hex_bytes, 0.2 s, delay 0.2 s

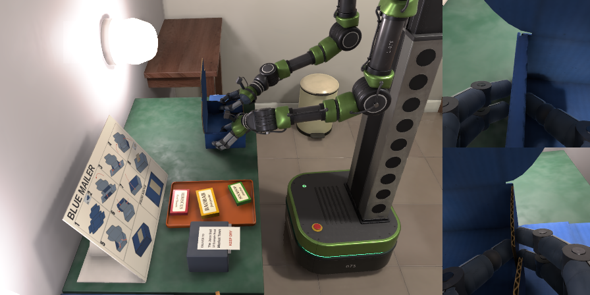R -36 914 1375, -91 42 -4, -4 1 100, 0, tips 0 -8 144, 12 6 147, -12 6 145. L -58 924 1150, -77 64 -2, -2 1 100, 6, tips 0 11 143, 12 -12 145, -12 -12 145. Base. Camera 953, -3 64 77, 100 5 0

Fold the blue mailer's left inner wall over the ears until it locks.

8018037FB800800800FFB8008008008008008008008008007F9800808800800800FA3800800800800800800800800800800800800
